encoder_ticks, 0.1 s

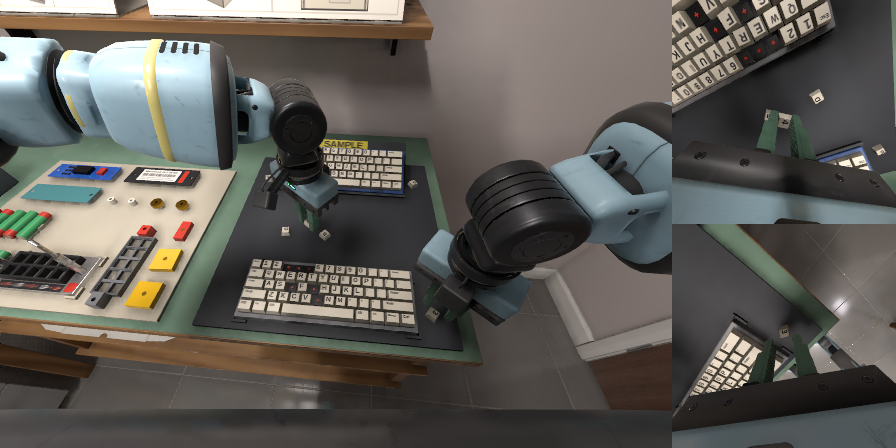R joints 144 42 -114 137 96 -73 133, 351 -161 59, -1 0 -100, -69 -73 1, 25. L joints 138 18 -110 94 104 -74 29, 515 52 62, 1 0 -100, 69 73 0, 17. Torso joints 335. Base. Head 0 51. Camera 213 0 429, 62 0 -78, 0 -100 0
3689,2525,753,3603,3144,1223,3566,25,3613,2251,798,3119,3229,1205,2372,17,335,0,0,2048,2049,2633

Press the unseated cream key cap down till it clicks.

3687,2525,751,3603,3141,1224,3567,25,3621,2284,807,3232,3203,1207,2176,13,336,0,0,2048,2050,2633
